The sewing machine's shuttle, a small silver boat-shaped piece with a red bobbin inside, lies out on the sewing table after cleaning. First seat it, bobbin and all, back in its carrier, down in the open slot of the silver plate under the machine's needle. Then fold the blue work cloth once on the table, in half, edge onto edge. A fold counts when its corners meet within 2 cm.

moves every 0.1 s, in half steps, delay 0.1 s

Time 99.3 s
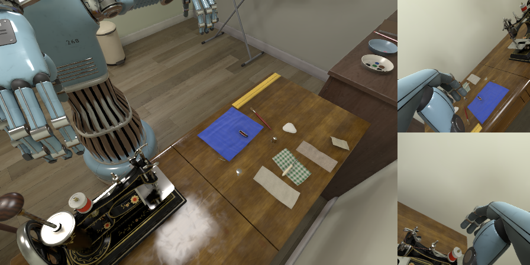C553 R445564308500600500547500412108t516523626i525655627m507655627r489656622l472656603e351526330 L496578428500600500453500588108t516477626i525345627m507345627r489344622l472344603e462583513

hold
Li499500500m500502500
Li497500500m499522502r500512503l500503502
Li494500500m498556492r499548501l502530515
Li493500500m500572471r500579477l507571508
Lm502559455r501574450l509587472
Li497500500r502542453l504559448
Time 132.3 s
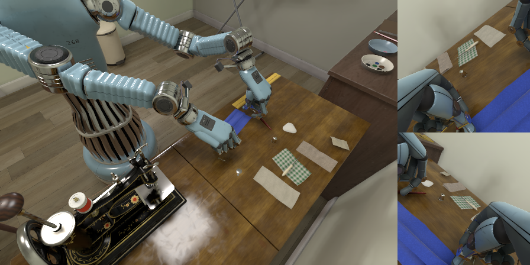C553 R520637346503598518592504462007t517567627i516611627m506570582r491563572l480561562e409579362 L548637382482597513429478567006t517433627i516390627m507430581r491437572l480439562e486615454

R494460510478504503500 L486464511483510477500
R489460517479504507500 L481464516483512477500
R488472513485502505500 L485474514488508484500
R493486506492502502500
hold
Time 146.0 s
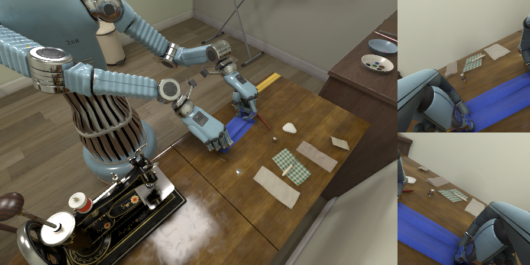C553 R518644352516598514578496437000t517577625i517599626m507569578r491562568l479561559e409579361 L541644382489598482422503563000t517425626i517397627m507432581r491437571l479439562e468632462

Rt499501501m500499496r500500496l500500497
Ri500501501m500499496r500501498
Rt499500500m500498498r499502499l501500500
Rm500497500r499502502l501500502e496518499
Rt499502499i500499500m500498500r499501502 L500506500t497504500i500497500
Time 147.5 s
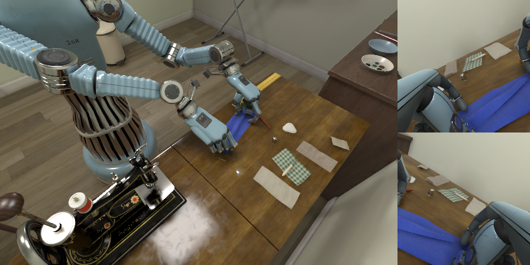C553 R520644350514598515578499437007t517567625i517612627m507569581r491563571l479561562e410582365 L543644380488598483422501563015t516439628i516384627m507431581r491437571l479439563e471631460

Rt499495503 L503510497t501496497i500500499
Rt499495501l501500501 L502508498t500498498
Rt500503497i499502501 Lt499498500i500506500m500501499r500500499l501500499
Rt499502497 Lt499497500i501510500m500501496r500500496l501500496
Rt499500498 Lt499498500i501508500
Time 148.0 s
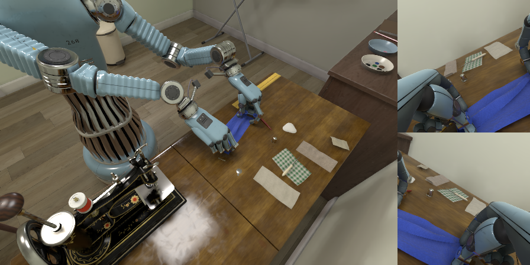C553 R520644350513598516578500437012t517563627i516614627m507570582r491563572l480561563e410583365 L544644380487598484422500563012t518436627i516384627m507430581r491437571l479439562e472630459

R498508500t499502500i500492500m500498498r500500498l500500499 L500506500t499498500i500504500m501501496r500500496l501500496
Rt499503500i501488499m501499496r500499496l501500497 Li500502500m501501496r500500496l501500497
Rt499503500i501490499l501500496 Ll500500497
Rt500503500i501494500m500499496r499500496l501500496 Li500500501
Rt499503500m500499496r499500496l501500497 Lt498497499i499502500r499500500l500500501
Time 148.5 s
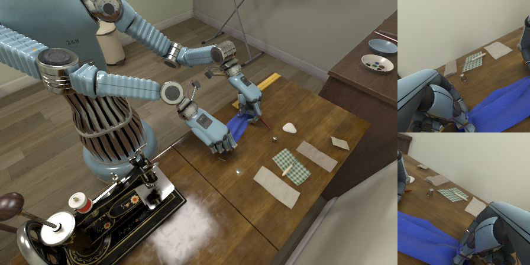C553 R520644350513598516578500437002t517569626i517605626m507569580r491563569l480561560e410583365 L544644380487598484422500563006t518434627i517392627m507431580r491437565l480439557e472630459

Rt499502500i500498501r500500496l500500497 Lr499500502
Rm500499496r500500496l500500497 Lr500500503l501500502
Rt498500501r500501498l500500499 Li500501501m500501498l501500502
Rm501499496r499501500l501500501 L500504500m500501499r500500502l501500502
Rt498501499i500496501m501501497r499501502l501500502 Lt499500500m500501500
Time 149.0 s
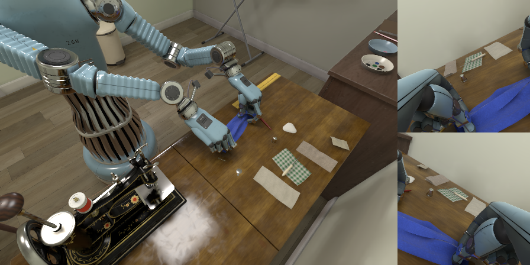C553 R520644350513598517578500437000t519574627i517603627m506567578r491562564l479561555e410582365 L544644379487598484422500563004t517432626i516393627m507431579r491437567l479439558e472630459

R498508500m501501499l501499503 Lr500500502l501500501
Ri500497500m501501500r500500502 Ll501500501
Rm500501501r500500502l501500502
Rm500500502r500500502l501500502
Ll500500501
R500504500t498498501i500502501m500500502r500500501 Lm500500501
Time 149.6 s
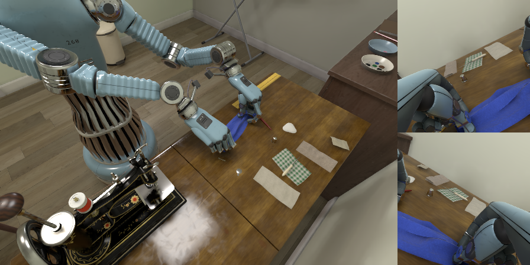C553 R520644350513598517578500437000t518575626i517600627m507568577r491563568l479561559e410582365 L544644379487598484422500563004t517433626i516394627m507431579r491437569l480439560e472630459

Rt498497502i499508501m500501503r500500502l501500502 L498502500
R498502502t498491501i499513500r500500503 Lr499500501
Ri499512500l501500502 L500502500
Rt498493499i499509500 L500500500
Rt499496498i499506500m500500502 L500496500
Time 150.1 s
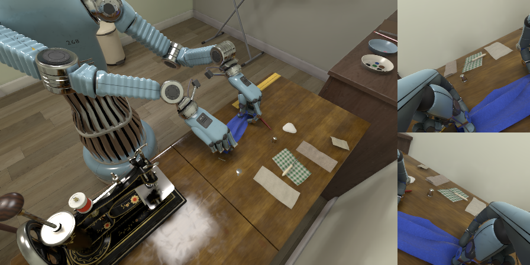C553 R520644350513598517578500437005t517569628i516611627m507569579r491563571l479561562e410582365 L544644379487598484422500563004t517433626i516393627m507431580r490437570l479439561e472630459

R500498500t500501497 L500490500
R500492498i500503500 L500482500
R498480498t500499500 L498476500t499501500i500496500m500500502r500500501l501500501
R496470501t500496502i501498500 L496472501t499506501i500490500
R497472503i500497500 L496476501l501500501
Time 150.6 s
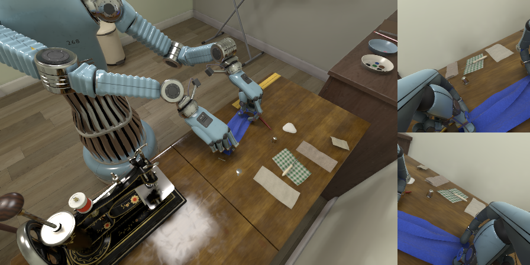C553 R520642350513598517578500437009t517567625i516617627m507569581r491563572l479561562e410581364 L544641380487598484422500563005t517433626i516392628m507431580r490437570l479439562e473629459

R497478503500500500500t500499500 L497482503
R498486500t500503498 L498490502
R498494500t499502499 L498496500
hold
hold
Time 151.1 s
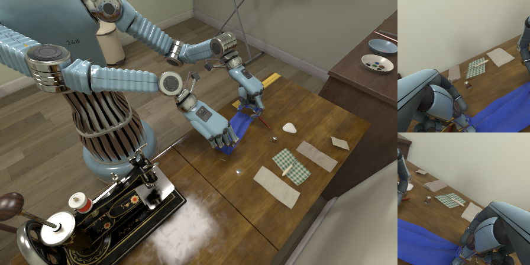C553 R519637350513598516578500437013t517563627i516615627m506570581r491563572l479561562e409578361 L543637380487598484422500563014t517438627i516383628m507431582r490437571l479439563e475628459

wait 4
R498500502
hold
R500500500
hold
R496502501500498500500t499491501i500510500 L498500500500498500500t499496499i500505500
R490504500500492502500t499488501i500513500 L496500501498496498500
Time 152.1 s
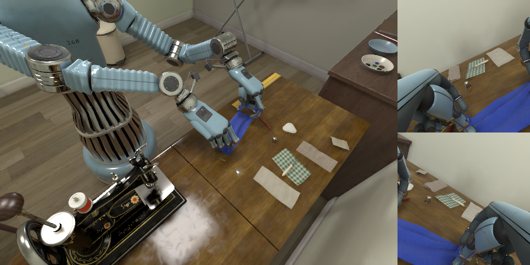C553 R519637350513598516578500437013t517563627i516615627m506570581r491563572l479561562e409578361 L543637380487598484422500563014t517438627i516383628m507431582r490437571l479439563e475628459

R485508499500486502500 L492502500498496498500i500505500
R483508498502484502500 L492502502499494496500t499495501i500505500
R484508500503482503500t500498500 L494502501499494496500t499495501i500505500
R484508500503482503500 L492502502497494497500t499496502i500505500
R486510501502484502500 L492502500497494497500t499495499i500505500
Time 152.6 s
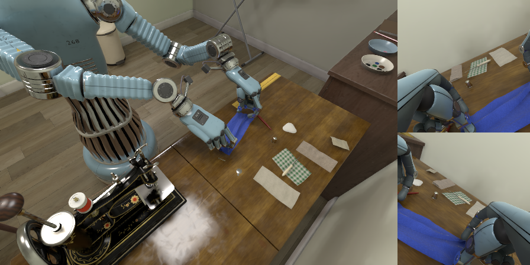C553 R516639351509598519585502447030t516551628i516627627m506569582r491563572l479561562e405578355 L542638380490598482419502559003t517431628i516391628m507431582r490437571l479439563e472630460

R488510501502488502500 L492504502i500505500
R492510500500492502500 L492504502498496498500t499492498i500505500
R496510499 L494502501497494497500t499498499i500505500
R500510498 L494502499497494497500t499501499i500505500
R505506495 L494504499499494496500t499499499i501505499
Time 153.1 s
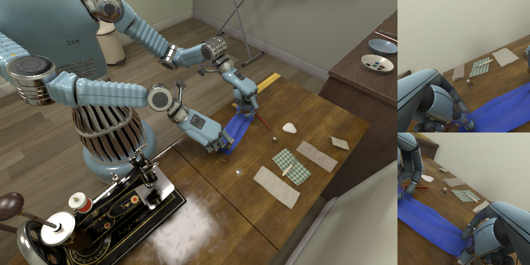C553 R513642351505598520590504456030t516551628i516627627m506569582r491563572l479561562e403579351 L540639380493598479417506555000t518422627i516395628m506432582r490437571l479439563e468633460

R507502494 L494506501500494498500t499501500i501506500m500498500
R509500494 L494506501498496498500t498497500
R509500494 L494508501i500505500
R508500492 L496510501t498497500i500506500
R509500494 L498510500t498503500m499500500
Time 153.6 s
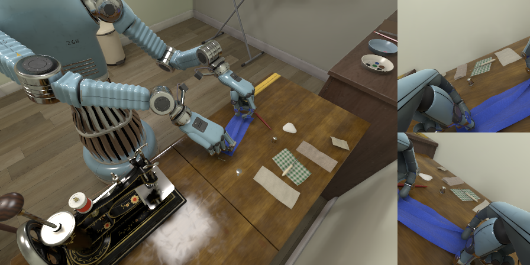C553 R515643349505598520590504456030t516551628i516627627m506569582r491563572l479561562e405581355 L539640380496597478415509551000t518422627i517400628m506430582r490437571l479439563e465635460

R507500494 L500512500t498501500i501506500
R505502497 L500512500t499496499i501502499
R505504495 L498512500t500492498i501503498m500501499r500500499l501500499
R503506497 L498510500t500491497i501506498m500501496r500500496l501500496
Lt499492497i500507498
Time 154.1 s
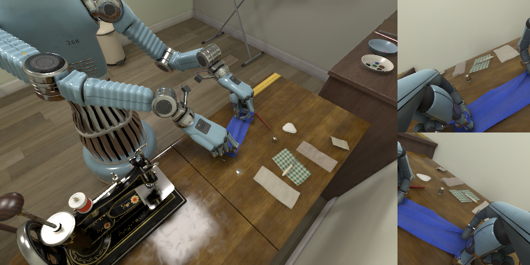C553 R517643347505598520590504456030t516551628i516627627m506569582r491563572l479561562e407582358 L539644380496597478415509551000t518421627i519404627m506430581r490437571l479439562e463636460

Lm501501496r500500496l501500496
R498504500i501501501 Lm501501496r500500496l501500497
Lr500500496l501500497
Lr500500496l501500497
L502502498502498502500t498496499i500504499m501501497l500500498
